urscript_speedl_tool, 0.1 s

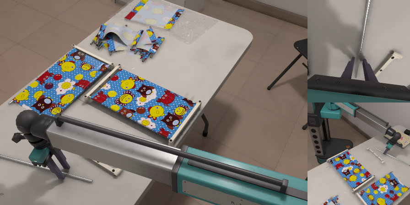R -304 1098 656, 25 97 -7, 28 0 96, 32. Camera 1119, 2 74 67, 100 -2 0

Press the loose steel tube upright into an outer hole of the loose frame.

speedl(in_tool([-0.001, -0.007, 0.010, 0.00, 0.00, 0.00]), a=5)
rq_move(191)
